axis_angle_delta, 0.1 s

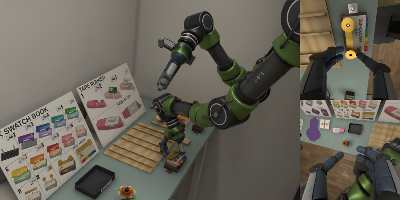R 460 160 1270, 31 31 -90, 29 -93 -22, 31, tips 0 -24 145, 12 24 147, -12 23 147. L 446 -1 880, 1 1 -100, -98 18 -1, 31, tips 0 24 145, 12 -23 146, -12 -24 147. Base. Camera 117 996 1675, 37 -81 -46, -89 -46 9

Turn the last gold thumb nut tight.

right position: 0.0 0.0 0.0; rotation: -0.97 -0.24 0.01 0.1; gripper: 3.1; thumb: 0.0 0.0 0.0; index: 0.0 0.0 0.0; middle: 0.0 -0.1 0.0
left position: -0.1 0.0 0.0; rotation: -0.01 0.01 1.00 37.5; thumb: 0.0 0.0 0.0; index: 0.0 0.0 0.0; middle: 0.0 0.0 0.0
base: 0.0 0.0 0.0
